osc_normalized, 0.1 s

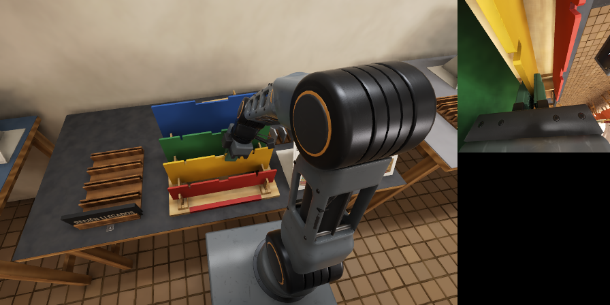R 389 84 164, -1 31 -95, -100 -3 0, 6. Base. Camera 12 154 720, 57 -10 -81, -17 -99 0

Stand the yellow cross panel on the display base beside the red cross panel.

[-0.001, -0.001, -0.004, 0.003, -0.005, 0.004, 0.49, 0.000, 0.000, 0.000]
